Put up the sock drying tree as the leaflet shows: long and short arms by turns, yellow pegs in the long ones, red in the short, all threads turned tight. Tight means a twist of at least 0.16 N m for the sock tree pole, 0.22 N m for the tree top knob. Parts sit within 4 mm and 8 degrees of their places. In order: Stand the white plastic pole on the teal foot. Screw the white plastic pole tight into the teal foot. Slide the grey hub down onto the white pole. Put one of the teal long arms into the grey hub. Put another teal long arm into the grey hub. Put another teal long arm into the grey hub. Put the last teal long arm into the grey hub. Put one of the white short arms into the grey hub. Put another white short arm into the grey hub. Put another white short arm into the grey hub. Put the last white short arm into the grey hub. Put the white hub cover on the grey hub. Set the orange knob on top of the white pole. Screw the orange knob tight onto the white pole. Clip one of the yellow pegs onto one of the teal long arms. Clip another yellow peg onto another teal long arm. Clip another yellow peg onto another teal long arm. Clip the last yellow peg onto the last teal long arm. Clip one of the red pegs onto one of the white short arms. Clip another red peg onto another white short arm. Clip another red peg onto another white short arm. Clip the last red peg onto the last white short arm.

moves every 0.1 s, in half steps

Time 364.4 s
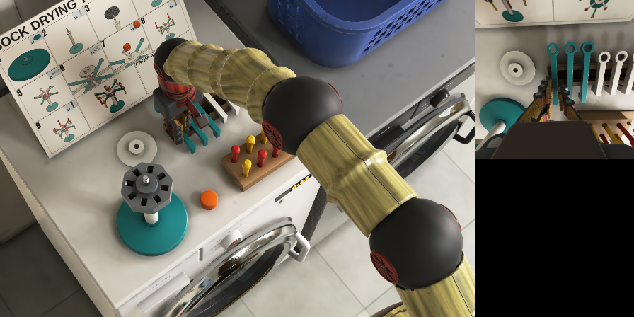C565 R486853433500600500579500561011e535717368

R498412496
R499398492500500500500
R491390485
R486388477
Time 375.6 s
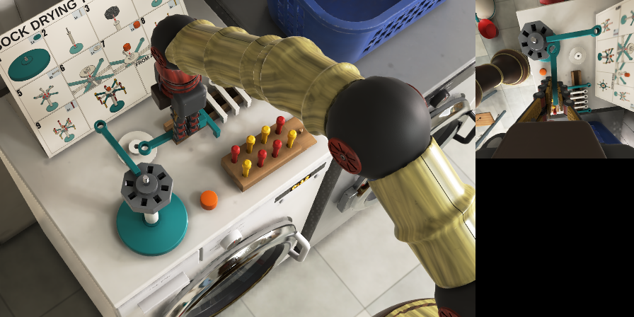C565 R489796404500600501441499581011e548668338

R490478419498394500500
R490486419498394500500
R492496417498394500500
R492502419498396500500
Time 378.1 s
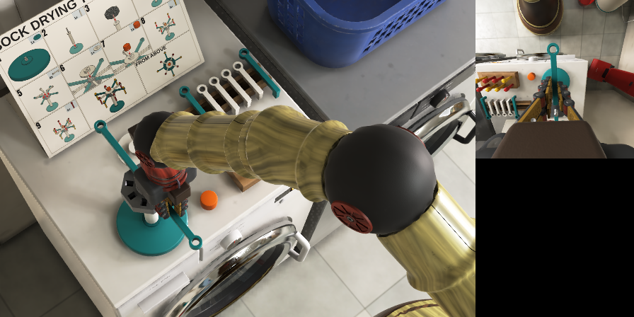C565 R485806369500600500421500439011e545663323

R504508500
R504508500
R504508498
R504506500
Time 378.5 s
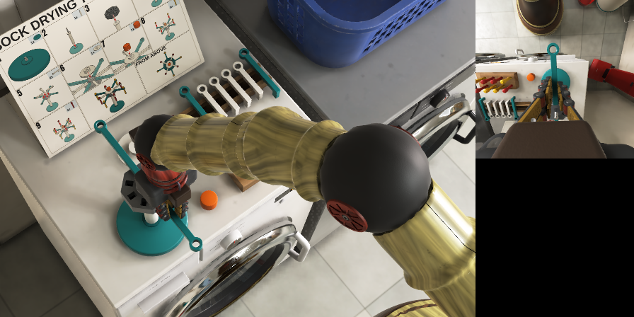C565 R485808369500600500421500439011e544664324

R502506500
R502506500
R504506500
R504506500
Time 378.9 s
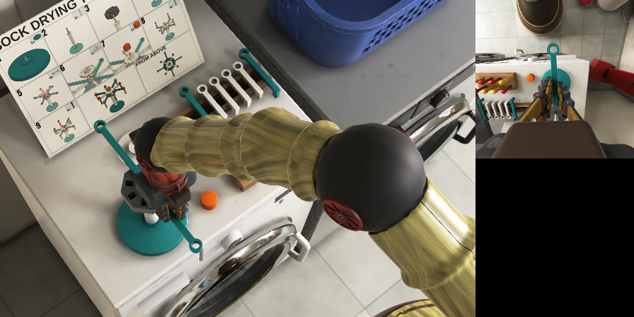C565 R485810369500600500421500439011e543665324

R504506500
R502504500
R502502500
hold
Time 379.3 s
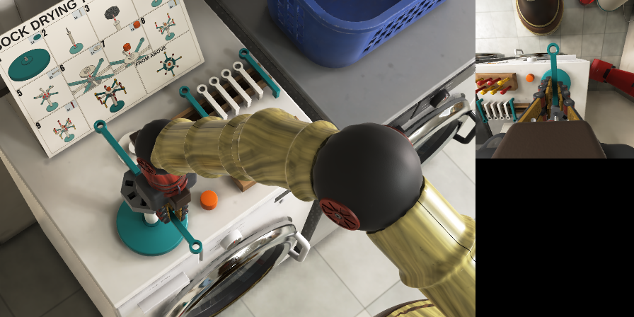C565 R485811369500600500421500439011e543666325

R504496500
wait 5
R502498500500500500511
hold
hold
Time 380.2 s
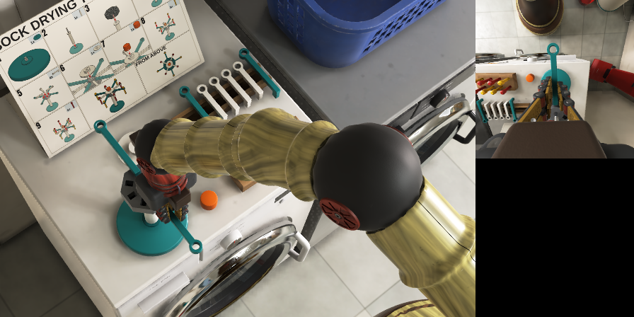C565 R485811369500600500421500439011e543666325

hold
hold
R504496500
R504492500
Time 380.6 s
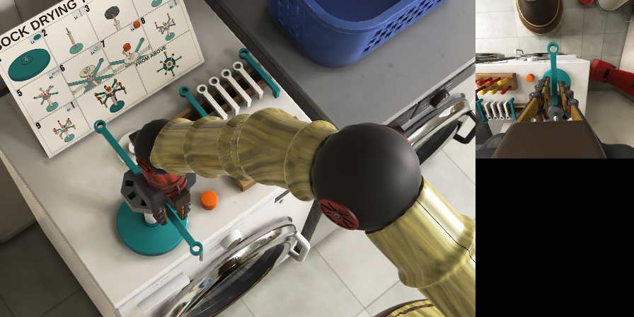C565 R484811369500600500421500439022e543666325

R504476500
R506460506500506500500
R508456523500528500500
R513466541500550500500
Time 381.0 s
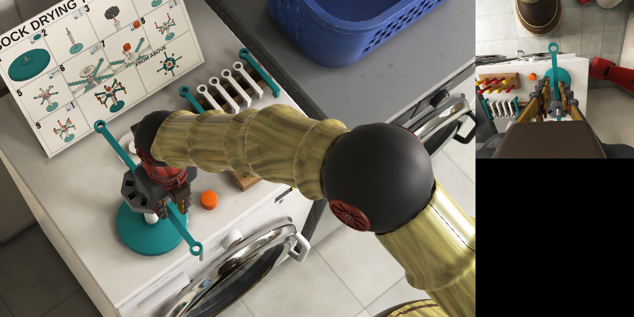C565 R485805371500600500416501445022e545663324

R516482561500574500500
R517492575500590500500
R518500582500596500500
R520506582500598500500
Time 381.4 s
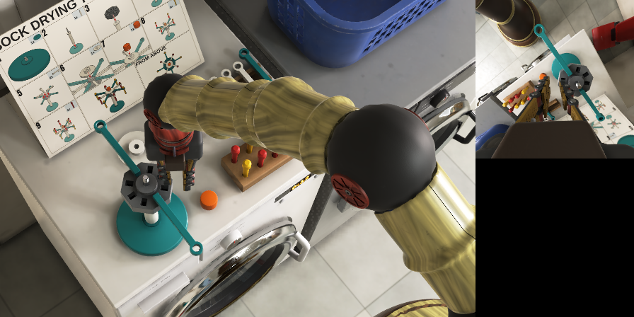C565 R488803385500600499400500502022e546666331

R520512580502598500500
R520516580502600500500
R521524578502600500500
R520532580502598498500
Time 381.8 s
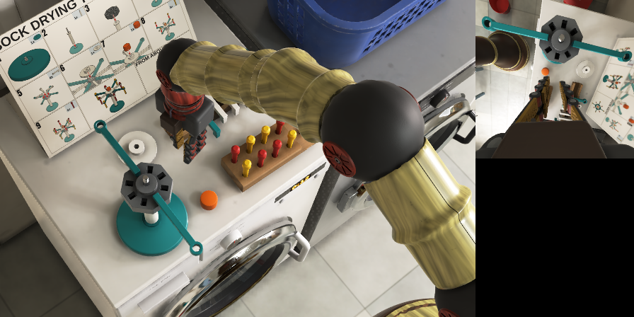C565 R492807402500600499426500568022e546672341

R520542580502598498500
R518548582502600500500
R518556580502600500500
R519562578502598500500
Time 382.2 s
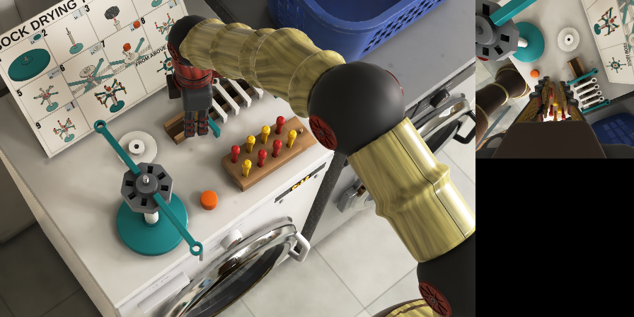C565 R495818420500600499489501599022e545683354

R521570578504598500500
R519576578504598500500
R517584573502594500500
R515588565502586500500
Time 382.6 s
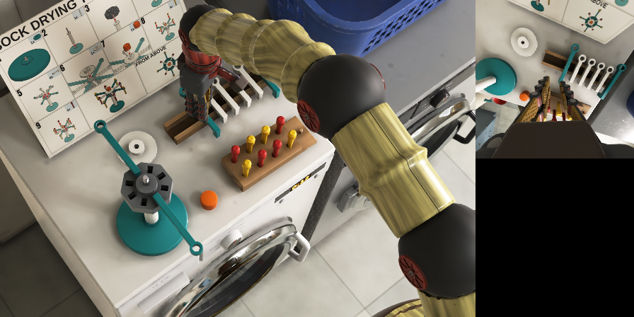C565 R499834436500600499556501583022e544700367

R511578545504562500500
R508560525504536500500
R504536506504516500500
R500520498
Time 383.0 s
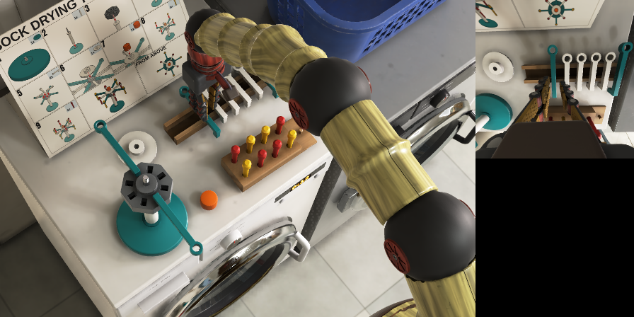C565 R501848444500600499579500561022e544713373

R498506498502500500500
hold
hold
hold
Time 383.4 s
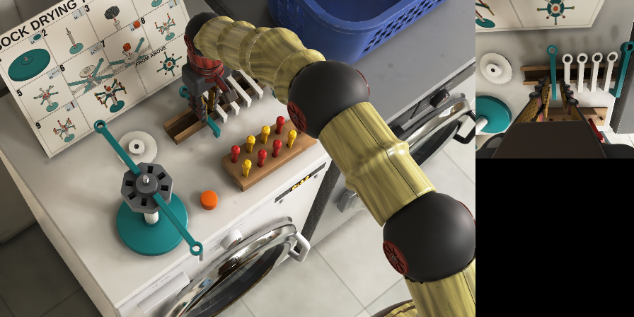C565 R500849444500600500579500561022e543714373

hold
hold
R498494494
R499494492
hold
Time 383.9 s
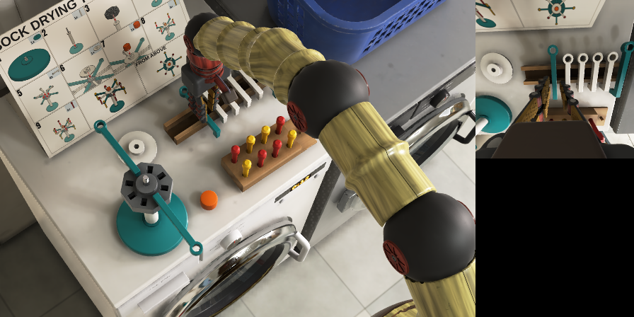C565 R500849443500600500579500561022e543714372

R500496494
hold
hold
R500512498
R500526498
